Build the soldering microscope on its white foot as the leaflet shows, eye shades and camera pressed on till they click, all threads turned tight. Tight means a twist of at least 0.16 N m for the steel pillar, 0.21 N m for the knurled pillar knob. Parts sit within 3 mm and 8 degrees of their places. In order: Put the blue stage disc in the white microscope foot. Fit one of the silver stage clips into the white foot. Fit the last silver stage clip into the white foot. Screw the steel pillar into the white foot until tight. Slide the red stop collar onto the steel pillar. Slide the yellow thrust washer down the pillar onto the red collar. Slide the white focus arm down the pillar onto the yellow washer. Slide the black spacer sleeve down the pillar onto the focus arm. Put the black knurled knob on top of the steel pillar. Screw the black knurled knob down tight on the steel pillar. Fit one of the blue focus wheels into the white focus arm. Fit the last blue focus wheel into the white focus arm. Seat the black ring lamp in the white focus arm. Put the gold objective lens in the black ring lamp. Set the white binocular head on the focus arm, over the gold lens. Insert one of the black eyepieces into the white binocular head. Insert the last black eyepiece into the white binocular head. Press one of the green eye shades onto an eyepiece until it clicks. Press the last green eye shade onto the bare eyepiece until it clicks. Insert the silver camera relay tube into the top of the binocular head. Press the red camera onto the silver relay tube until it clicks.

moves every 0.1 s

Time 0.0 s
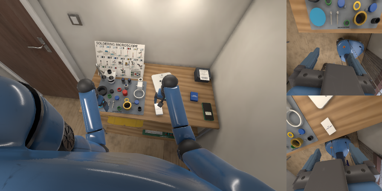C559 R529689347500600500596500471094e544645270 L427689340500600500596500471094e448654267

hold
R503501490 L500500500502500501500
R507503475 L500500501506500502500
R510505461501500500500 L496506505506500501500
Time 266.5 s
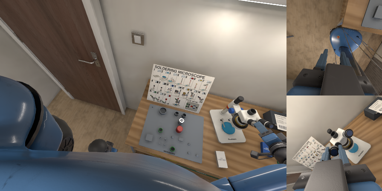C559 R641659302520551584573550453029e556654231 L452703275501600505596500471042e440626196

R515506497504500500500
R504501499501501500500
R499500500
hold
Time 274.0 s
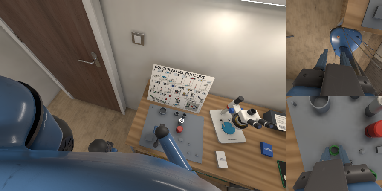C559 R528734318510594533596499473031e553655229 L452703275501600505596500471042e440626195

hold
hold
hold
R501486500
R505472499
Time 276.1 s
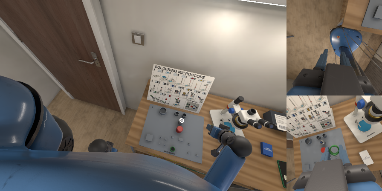C559 R592676305508582556594512468031e539652214 L452703275501600505596500471042e440626195

R542471492506502500500
R543473492507502501500
R544477492509503501500
R545480492511503501500
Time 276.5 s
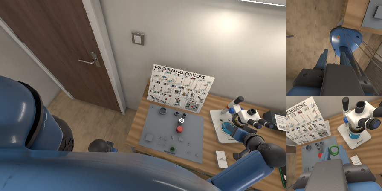C559 R612664302509575565593517467031e545654225 L452703275501600505596500471042e440626195

R545483493514504502500
R545487493516504502500
R543490493516505502500
R539494494516505502500
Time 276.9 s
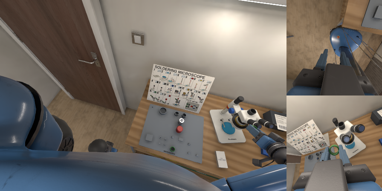C559 R632658299511559580590528467031e555655230 L452703275501600505596500471042e440626195

R532500500514504501500
R524505504510503501500
R513504504505502501500
hold
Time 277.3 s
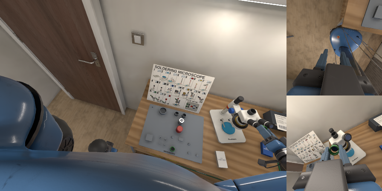C559 R642659300513546588588535468031e559654231 L452703275501600505596500471042e440626196

hold
hold
hold
hold
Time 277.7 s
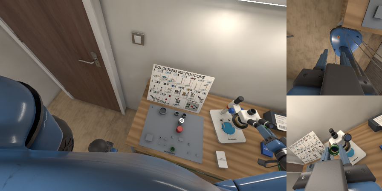C559 R642659300514546588588535468031e560654231 L452703275501600505596500471042e440626196

hold
R499500501
R499500501
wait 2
R500501500
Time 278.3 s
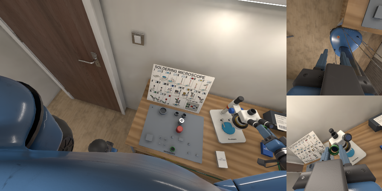C559 R642659300514546588588535468031e559654231 L452703275501600505596500471042e440626195

R501502502501500500500
R501503503
R500504503
R500504504
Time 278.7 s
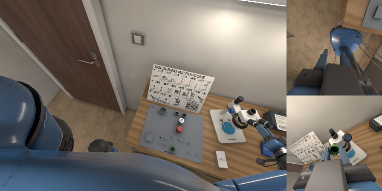C559 R642660301514545588588536468031e559654231 L452703275501600505596500471042e440626196

R500504504
R499505505
R500504505
R500505504
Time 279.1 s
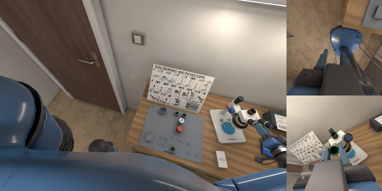C559 R643661303514544589588536469031e559654232 L452703276501600505596500471042e440626196

R500506505
R500507506
hold
hold
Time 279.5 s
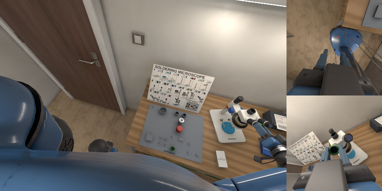C558 R643661304514544589588535469031e560654233 L452703276502600505596500471042e441626197

R501508506
hold
R500508506
hold
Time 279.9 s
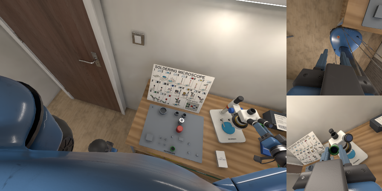C558 R643662304514544589588535468031e560654233 L452703276502600505596500471042e441626197

hold
R500505503
R500503501498499501510
R500502501
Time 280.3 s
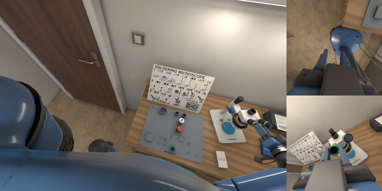C559 R642661303514545588588535469031e559654232 L452703276501600505596500471042e440626196

hold
hold
R500500501500500500500
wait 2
R500500500
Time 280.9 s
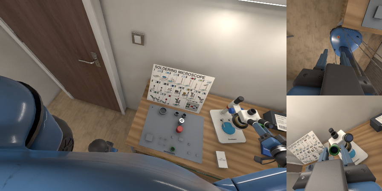C559 R642662303513545588588535469041e559654231 L452703275501600505596500471042e440626196

hold
hold
R494506489
R486513480499500500500
R480517482495500500500
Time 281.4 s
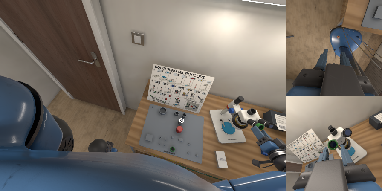C559 R639665298513546588588535468041e555655230 L451703275501600505596500471042e440626195

R477519490490501500500
R477519500486501500500
R478517508483501500503
R479516511482501500500
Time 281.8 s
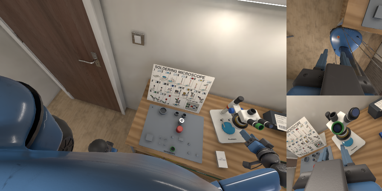C559 R629673298515562577588527461041e547654228 L452703276501600505596500471042e440626196

R480515511482501501500
R479515509482501500500
R475516507483501500500
R468519505484501500500
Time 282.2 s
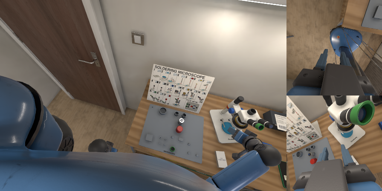C559 R619680302516581556587515453044e546654225 L452703275501600505596500471042e440626195

R462523503484500500500
R458525499487500500500
R456526495491501500500
R456526491494500501500
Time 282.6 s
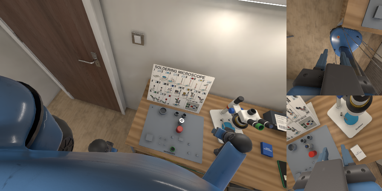C559 R601691301518590539586505450044e542653216 L452703275501600505596500471042e440626195

R456525489497500501503
R456525489498500500500
R457525489498500500500
R457525489498500501500
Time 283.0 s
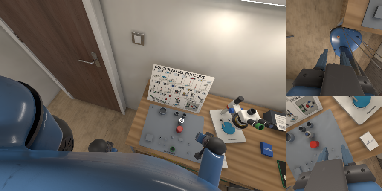C559 R581703296518592534586502449044e541649202 L452703275501600505596500471042e440626196

R456525489499500501503
R456525489499500501500
R457525489498499501500
R457525489498499501500
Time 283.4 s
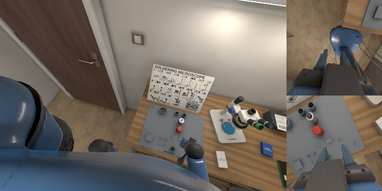C559 R562714291517593532586501449047e553647193 L452703275501600505596500471042e440626196

R457525489498500501500
R464526492498500501500
R475524495
R486515497499500501500
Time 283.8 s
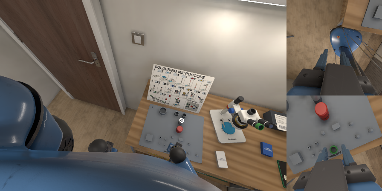C559 R547725287517594530586500449047e565648198 L452703275501600505596500471042e440626195

hold
hold
hold
R500507500
